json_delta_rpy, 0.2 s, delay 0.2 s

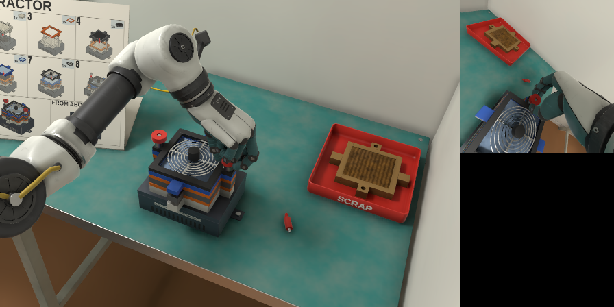R 451 -523 144, 1 1 -100, 8 -100 -1, 20, tips 15 29 124, 23 64 125, 6 64 125, -10 42 56, -22 41 51. Base. Camera -126 -735 733, 68 25 -69, 39 -92 6

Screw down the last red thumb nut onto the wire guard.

{"arm": {"position": {"x": -0.3, "y": -0.8, "z": -0.1}, "rotation": {"roll": 0.0, "pitch": 0.0, "yaw": 14.0}, "grip": 0.25, "thumb": {"thumb_x": 0.2, "thumb_y": -8.3, "thumb_z": 1.1}, "index": {"index_x": 0.3, "index_y": 5.7, "index_z": 0.6}, "middle": {"middle_x": 0.0, "middle_y": 5.2, "middle_z": 0.9}}}
